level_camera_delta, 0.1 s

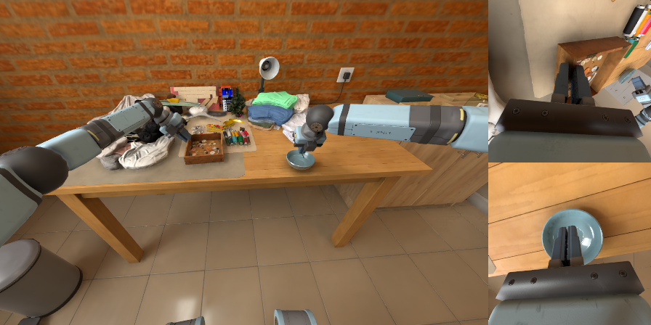R 222 380 545, 1 91 43, 100 0 0, 1. L -255 408 667, 58 81 7, 80 -59 10, 8. Camera 454, 0 64 77, 100 0 0

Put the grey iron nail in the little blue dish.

R499519501500500500499 L500501500500500500498
